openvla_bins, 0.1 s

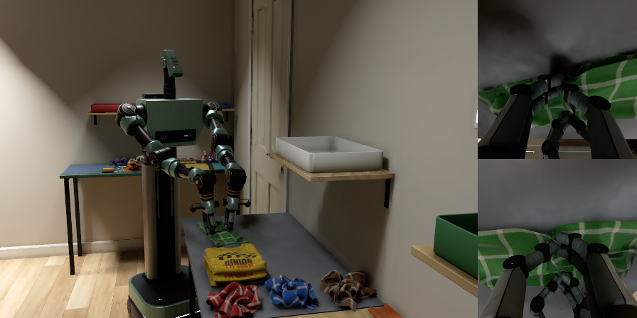R -121 310 1831, 8 96 27, -40 -22 89, 0, tips 0 -7 145, 12 5 147, -12 5 147. L -44 305 1867, -14 98 17, 13 18 -97, 0, tips 0 7 145, 12 2 143, -12 -3 147. Base. Camera 1413, 1 -98 -18

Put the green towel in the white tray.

128 128 128 128 128 128 0 128 128 128 128 128 128 128 128 128 128 128 128 128 128 128 0 128 128 128 128 128 128 128 128 128 128 128 128
